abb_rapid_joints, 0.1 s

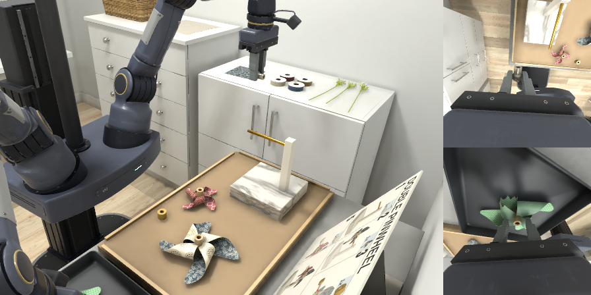R joints 25 40 -9 63 4 86 36, 477 -425 54, -16 39 -91, -93 -37 0, 35. L joints -10 23 6 63 -22 99 7, 494 210 295, 0 0 -100, -12 -99 0, 19. Torso joints 380. Base. Camera 863 -612 600, -42 75 -51, 86 51 3
T_ROB_R: MoveAbsJ [25.3,40.2,-9.4,63.3,4.1,86.2,36.2], vmax, fine, tool0;
T_ROB_R: g_MoveTo 35.5;
T_ROB_L: MoveAbsJ [-10.5,23.3,6.5,63.3,-22.2,98.5,7.1], vmax, fine, tool0;
T_ROB_L: g_MoveTo 19.4;
Set_torso [379.9];
Set_base [0.0,0.0,0.0];

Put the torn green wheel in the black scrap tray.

T_ROB_R: MoveAbsJ [25.0,39.6,-9.4,63.3,4.1,86.8,36.5], vmax, fine, tool0;
T_ROB_L: MoveAbsJ [-10.5,23.2,6.5,63.4,-22.2,98.5,7.1], vmax, fine, tool0;
T_ROB_L: g_MoveTo 0.0;
Set_base [0.2,0.0,0.0];
